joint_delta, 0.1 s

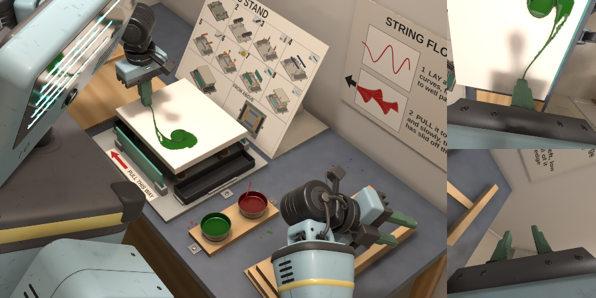R joints 72 40 -46 113 3 -95 -23, 619 -313 157, 76 -41 -50, 44 -24 87, 42. L joints 124 63 -99 111 92 -86 -42, 472 327 122, 0 0 -100, -100 0 0, 0. Torso joints 402. Base. Camera -26 -648 995, 43 58 -69, 80 -60 -1

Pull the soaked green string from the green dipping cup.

R502500501501501498499500 L524523475508504506484500 T499 B500500500
